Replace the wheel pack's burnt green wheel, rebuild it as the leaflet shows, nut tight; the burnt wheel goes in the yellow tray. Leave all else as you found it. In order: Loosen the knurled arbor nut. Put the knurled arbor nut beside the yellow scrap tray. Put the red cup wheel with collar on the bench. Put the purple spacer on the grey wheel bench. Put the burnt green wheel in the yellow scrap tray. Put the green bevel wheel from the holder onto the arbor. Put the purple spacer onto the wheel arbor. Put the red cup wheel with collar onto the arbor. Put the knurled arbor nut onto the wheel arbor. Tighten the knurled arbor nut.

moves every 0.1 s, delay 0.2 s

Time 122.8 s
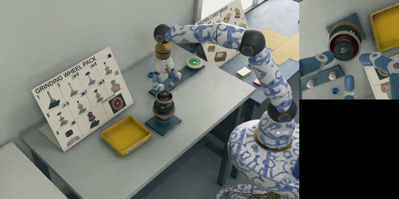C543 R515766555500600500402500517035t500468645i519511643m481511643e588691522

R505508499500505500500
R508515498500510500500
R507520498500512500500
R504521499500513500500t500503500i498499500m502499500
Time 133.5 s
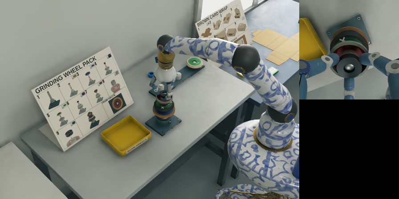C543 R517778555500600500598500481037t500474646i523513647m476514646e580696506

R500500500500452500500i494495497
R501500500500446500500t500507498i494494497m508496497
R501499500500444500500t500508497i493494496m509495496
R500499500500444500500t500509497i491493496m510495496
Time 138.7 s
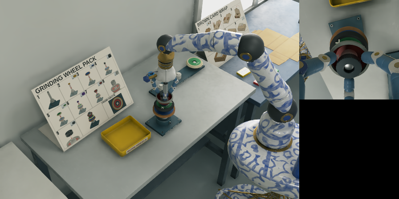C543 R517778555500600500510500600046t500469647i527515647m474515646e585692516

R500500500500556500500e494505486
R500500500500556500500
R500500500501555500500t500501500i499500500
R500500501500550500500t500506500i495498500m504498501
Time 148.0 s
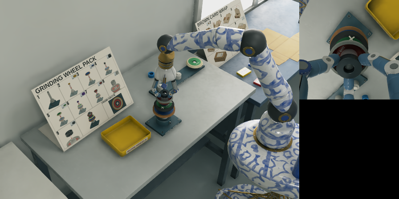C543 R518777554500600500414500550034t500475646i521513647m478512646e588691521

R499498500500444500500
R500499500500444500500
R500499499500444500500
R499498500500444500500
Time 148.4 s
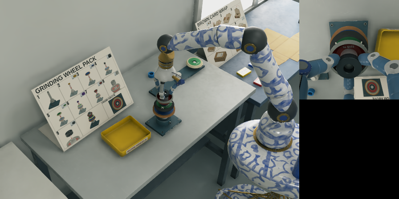C543 R518777555500600500405500469034t500475646i522512647m478512646e590690525

R499498500500444500500
R500499499500444500500
R500499499500444500500
R500498499500444500500
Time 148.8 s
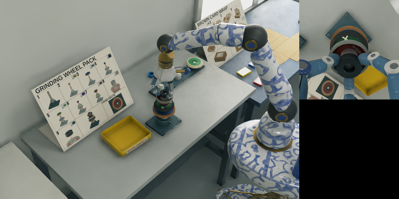C543 R518777555500600500460500408034t500475646i522512647m479512646e591690528

R500498499500444500500
R500499499500445501500t500515494i481489490m519491491e502500503
R500499500500455501500t500507497i491494496m509496496
R500498499500472500500t500499500i499500500m500499500
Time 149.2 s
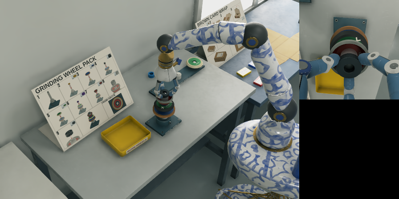C543 R518777555501600500542500409034t500475646i522512647m479512646e592690532

R500499500500491500500t500499500i500501500m499500500
R500499500500506500500t500499500i501501500m499501500
R500499499500524500500t500498500i501501500m498501500
R500500500500543500500t500497500i502501500m497501500
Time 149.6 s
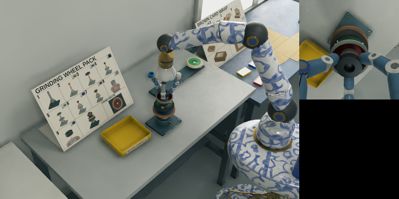C543 R518777555500600500577500436037t500473647i524513647m477513647e592690532

R500500500500553500500t500496500i503502500m497502500
R500500500500556500500t500498500
R500500500500556500500
R500500500500555500500i500500499
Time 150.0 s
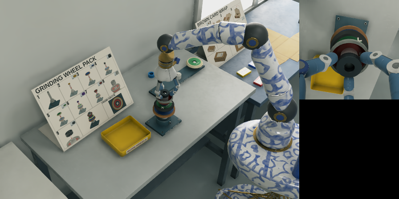C543 R518777554500600500532500405043t500470647i526514647m475514647e592690530

R500499500500555500500
R500499500500556500500
R500500500499556500500
R500500500499556500500
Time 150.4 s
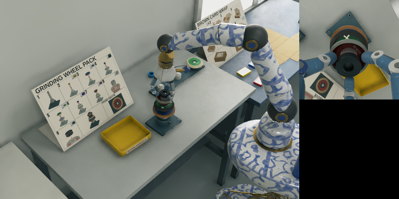C543 R517777554500600500451500413045t500469647i527515647m474515647e591690527

R500500501500556500500
R501500500500555500500
R501500500500555500500
R500500500500556500500e495501490
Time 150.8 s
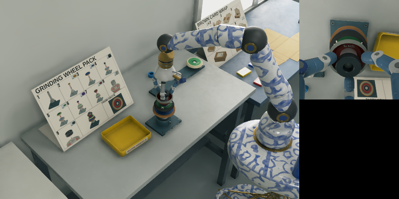C543 R517777554500600500402500479045t500469647i527515646m474515647e590691524

R500500500500556500500
R500500500500555500500
R500500501500555500500
R500500501500556500500
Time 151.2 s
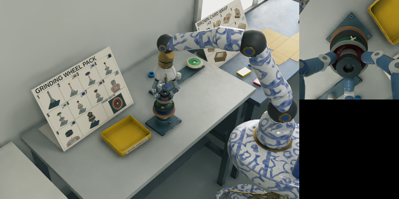C543 R518777554500600500419500558045t500469647i527515646m474515647e588691520

R500499500500556500500
R500499500500556501500
R500500500500555500500
R501500500500555500500e494504487
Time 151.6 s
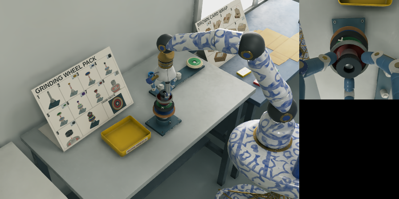C543 R517777555500600500489500599045t500469647i527515646m474515647e586692517

R500500500500556500500
R500500499500556500500t500501500m501499500
R500500500500555500500t500505500i496498500m505497500
R500500500500555500500t500505500
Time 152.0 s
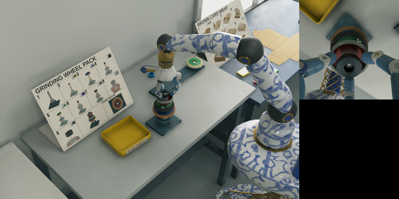C543 R518777554500600500566500575045t500469647i527515646m474516647e584693512

R501500500500550500500t500505500i496498500m505497500
R500500500500541500500t500505500i496498500m501499500
R500500501500526500500t500504498i495498498m505496497
R500500501500511500500t500510496i488494495m513492494
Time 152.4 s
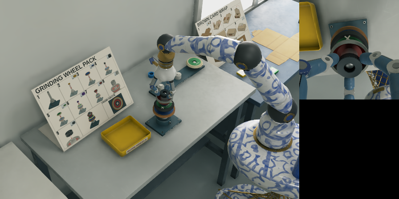C543 R518777554500600500600500504038t500473647i524514647m477514647e582695508

Rt500513494i483491492m518489491
Rt500511496i487493495m514491494
Rt500510496
hold
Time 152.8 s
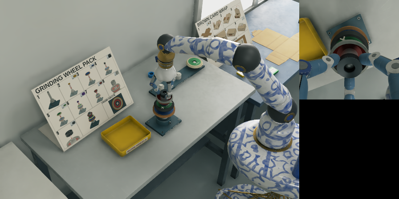C543 R517777554500600500598500481035t500475646i522513646m479513646e581696506

hold
hold
R501499501
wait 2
R500499501501486500500t500513495i485491493m516490492
R500499501501471500500t500514494i483490492m518489491
R500498501500458500500t500515494i483489491m520489490
R500498500500449500500
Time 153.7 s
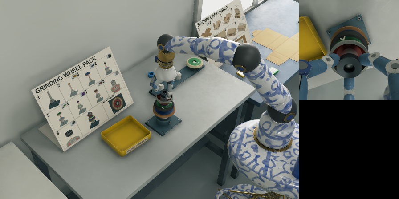C543 R518777555500600500599500489034t500475646i522513646m478512647e581695507

R500498500500445500500i484489492m521490490
R500498500500445500500
R500498500500445500500
R500498501500444500500
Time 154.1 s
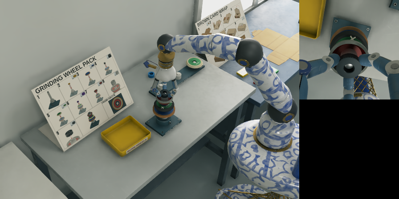C543 R518777555500600500582500557034t500475646i521513646m478512647e584693512

R500498501500444500500
R500498500500445500500i485488491m520490490
R500498500500445500500
R500498500500445500500e503498506
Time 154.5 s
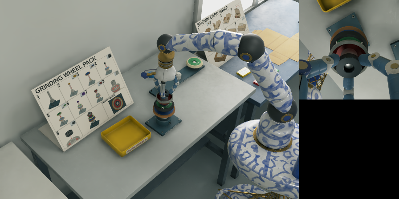C543 R518777555500600500514500599034t500475646i521513646m478512647e586692516

R500498500500444500500
R500497500500444500500
R500497500500444500500
R500496500500444500500
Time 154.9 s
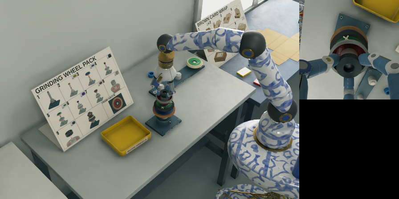C543 R518777555500600500436500577034t500475646i522512646m478512646e588691519

R500495500500445500500
R500495500500445500500
R500495500500444500500
R500495500500445500500
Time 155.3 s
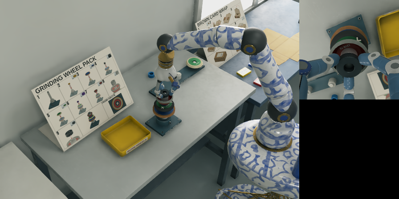C543 R518776555500600500400500505034t500475647i522512646m479512646e589690523

R500495500500445500500
R501495500500444500500
R501495500500445500500
R501495500500445500500
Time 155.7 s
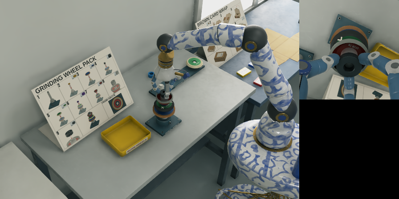C543 R517776555500600500429500429034t500475647i523512646m479512646e590690527

R501495500500444500500e502500504
R501495500500444500500e502500503
R500495500500445500500
R500495500500447500500
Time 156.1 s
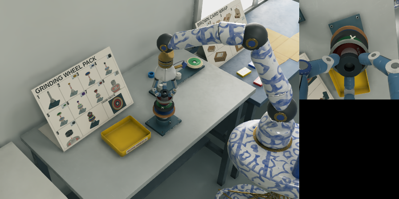C543 R518776555500600500505500400034t500475647i523512646m479513646e591690529

R501498500500459500500
R501500500500474500500t500515493i482490491m517489491
R501499500500487500500
hold
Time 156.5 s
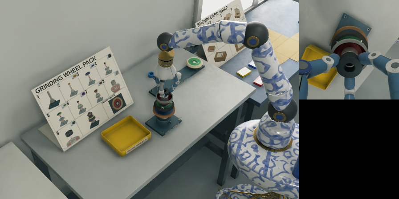C543 R517775555500600500571500430034t500475647i523512646m480513646e592690532

Rt500510496i488493495m512493495
hold
hold
hold
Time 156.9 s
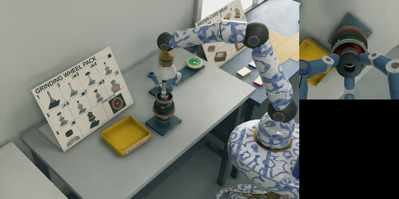C543 R518775555500600500579500438034t500475646i523512646m479513646e593690532

R500500499
hold
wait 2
R500491500500506500500
R500482499500512500500i487493494m512492494
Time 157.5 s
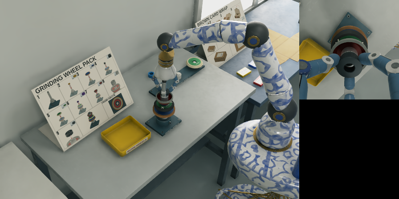C543 R518775555500600500579500438035t500475646i523512646m479513647e593690532

R500477497500517500500
R499477494499521500500t500512495i485492493m514490493
R497482483499523500500t500514494i484491492m516490492
R495489471500522500500t500515494i482490492m518489491
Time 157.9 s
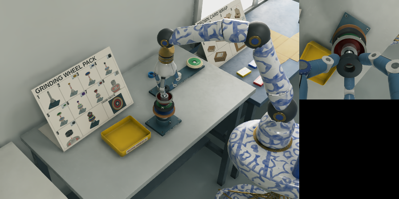C543 R518769554500600500568500427035t500475646i523512646m479513646e594689531

R492495460500522500500
R491500455500523500500
R492506454500523500500
R492512455500523500500
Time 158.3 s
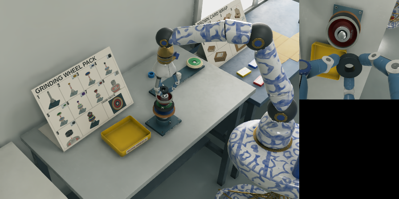C543 R515764543500600500540500408034t500475646i522513646m478512646e594688526

R493520459499523500500
R494528465499522500500
R495535473499522500500
R497541481499522500500i483489492m519489491
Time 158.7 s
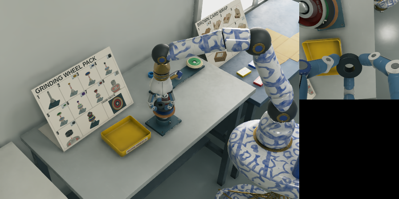C543 R512769523500600500506500400034t500475646i522513646m478512646e591689520

R498544489500519500500
R500547495500515500500
R500547499500508501500
R500547500
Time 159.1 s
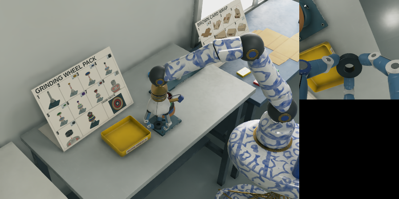C543 R510787514501600500475500403034t500475646i522512646m479512646e585693517

R500545500e482514497
R500543500e482515497
R501534500e485513499
R501525500e489509500
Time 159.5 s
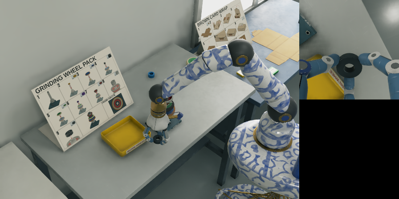C543 R510807514500600500468500405034t500475646i522512646m479512646e577699516

R501516500e493506500
R500510500e495504500
R500504500e498502500
hold
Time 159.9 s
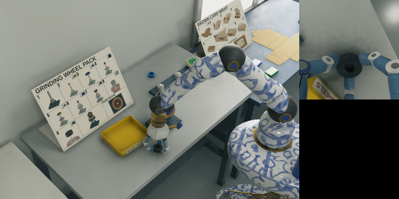C543 R510820514500600500468500405034t500475646i522512646m479512646e571703516

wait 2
Rt500511496i487492494m514492494
R500498500t500504498i495497498m505497498
Rt500499500i501500500m499500500
Rt500499500i501501500m499501500
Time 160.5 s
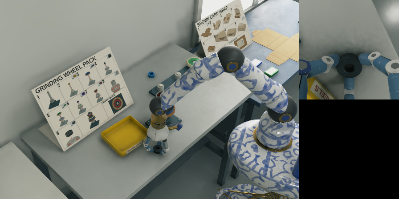C543 R510821514500600500468500405034t500475646i522512646m479512646e571704516

Rt500499500i501501500m499501500
Rt500498500i502501500m498501500
Rt500497500i502501500
R500498500t500498500
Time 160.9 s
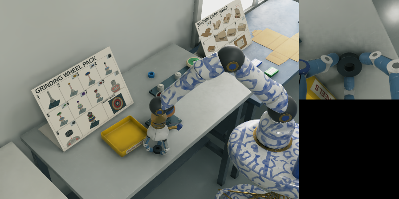C543 R510820514500600500468500405039t500473646i524513646m477514647e571704516

R500488500m498501500
R500476500t500498500i502501500m497502500
R501462501t500492500i506504500m492504500
R500453501t500487500i511507500m488507500
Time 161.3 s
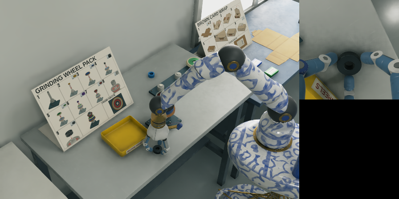C543 R510818514500600500468500405043t500470646i526514646m475514647e572703516

R500449500t500483500i514509500m485508499
R500448501t500486500i513508500m487508499
R501448503t500491500i509505500
R501449507
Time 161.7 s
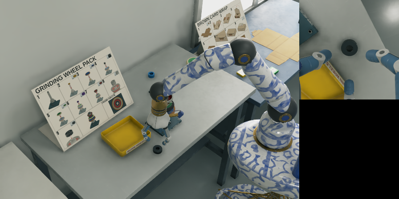C543 R510799514499600500468500405067t500458647i535520647m464521647e580696516

R502453516m498501500
R504459527
R507471539
R509483547
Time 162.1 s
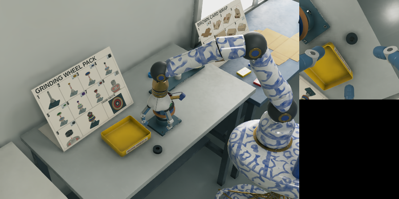C543 R510778517499600500468500405086t500449647i544525647m456526646e588690517

R509492551
R509498551
R508502547
R508506541
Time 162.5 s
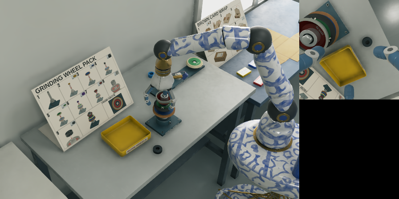C543 R514769536500600500468500405086t500449647i544525647m456526646e593688523

R505515528
R502525514t500503500i497499500m503498500
R501528504t500505500i496498500m505497500e492504500
R501524501t500505500i496498500
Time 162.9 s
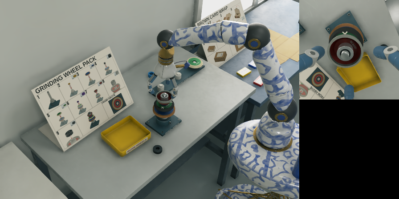C543 R517772553500600500468500405086t500449647i544525647m456526646e592689528

R500513500t500505500i496497500m504497500
R500505500t500505500i496497500m504498500
Rt500505500i496497500m504498500
Rt500500499i499500500m504498500
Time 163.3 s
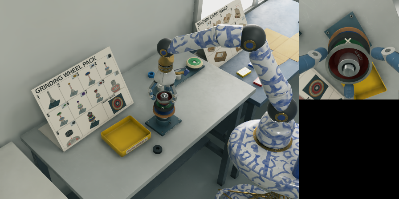C543 R518782555500600500468500405076t500454647i540523647m460523646e589691528

Rt500503500i496498500
Rt500509498i488493498m511494498
Rt500516497i481489495m518490495
Rt500517496i479488494m520488494
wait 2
R500492500
R500485500
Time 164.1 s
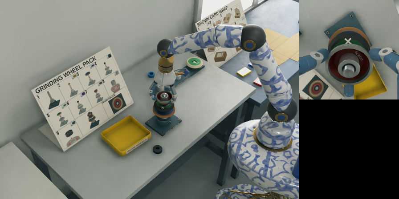C543 R518782554500600500468500405069t500457646i537521646m464521646e589691528

R500481500
R500481500
R500481500
R501481500
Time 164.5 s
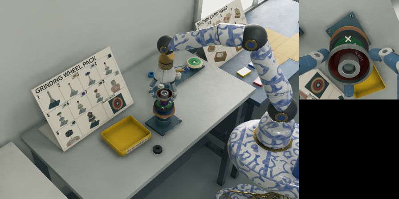C543 R518777554500600500468500405069t500457646i537521646m464521646e591690528

R506479502
R513479504
R528485508
R541494512
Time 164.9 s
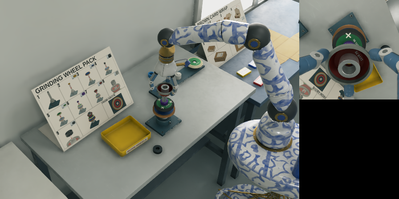C543 R518769555500600500468500405069t500457646i537521646m464521646e593689527

R549501514
R550508514
R547518513
R541529512i481488494
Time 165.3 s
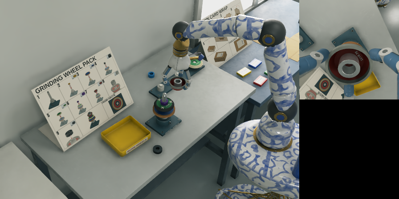C543 R534766559499600500468500405069t500457646i537521646m464521646e606683525

R530539509
R520546506
R511551503
R505553501
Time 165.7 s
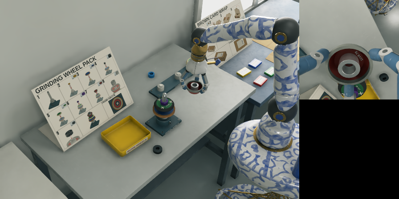C543 R552778564499600500468500405069t500457646i537521646m464521646e614681524

R501553500
R500551500
R500543500
R500534499
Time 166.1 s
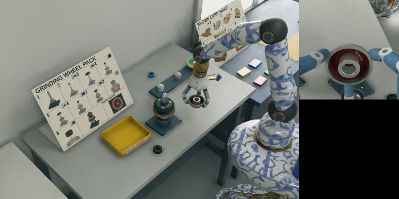C543 R555801565500600500468500405069t500457646i537521646m464521646e605685530

R499522499
R499512500
R500505500
hold
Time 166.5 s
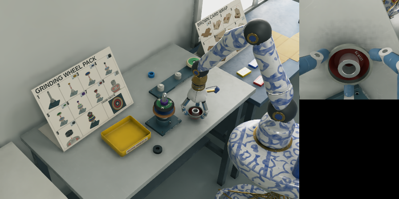C543 R555817565500600500468500405069t500457646i537521646m464521646e595690535

hold
Rt500512498i486490497m514491497
R500499500t500504499i495497499m505497499
Rt500499500i501500500m499500500
R500499500t500499500i501501500m499501500
Rt500499500i501501500m499501500
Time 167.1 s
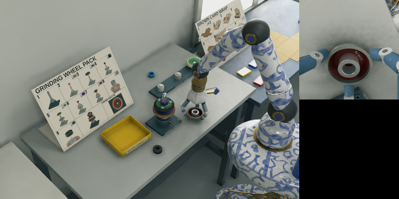C543 R555818565500600500468500405071t500456646i538521647m463521646e595690536

Rt500498500i502501500m498501500
Rt500496500i504502500m496503500
Rt500496500
R500499500t500498500
R500490500i501501500
R500479500t500502500i498499500m502499500
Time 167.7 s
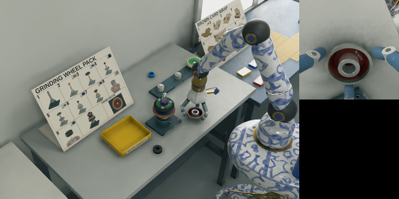C543 R555818565500600500468500405081t500451646i542524647m459524646e595690536

R500465500t500507500i493497500m507496500
R500455500t500512500i489494500m510494500
R500450500t500512500i490494500m510494500
R500449500t500512500i490494500m510494500
